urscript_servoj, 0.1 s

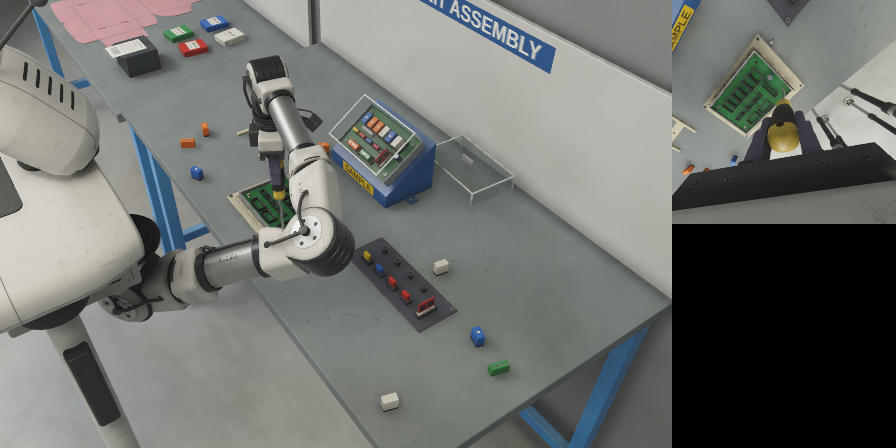R joints 47 111 -63 116 -59 103 110, 592 111 200, -1 -1 -100, -53 -85 1, 31. Torso joints 554. Base. Camera 111 -853 1044, 40 62 -68, 83 -55 -1
servoj([0.8172, 1.9328, -1.1063, 2.0251, -1.0264, 1.8019, 1.9155])
rq_move(182)
set_torso([0.554])
set_base([0.000, 0.000, 0.0000])

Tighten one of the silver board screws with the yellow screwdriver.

servoj([0.7883, 1.8763, -1.0748, 2.0240, -1.0529, 1.8586, 1.4241])
rq_move(204)
